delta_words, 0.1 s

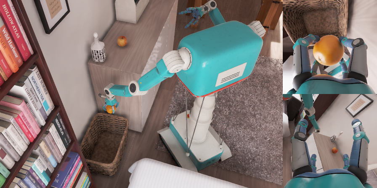R 301 1004 1522, -82 7 -57, -58 -2 82, 126, tips 0 -73 123, 72 0 123, 0 72 123, -72 0 123. L -247 1551 1172, -8 100 -1, -39 -3 92, 68, tips 0 39 123, 41 0 123, 0 -43 123, -40 0 123. Camera 2072, -1 76 64, 100 1 0

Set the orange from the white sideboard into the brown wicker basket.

R down 1 tipaway 0 L left 1 away 1 close 15t500485496i479500495m500521496r521500494
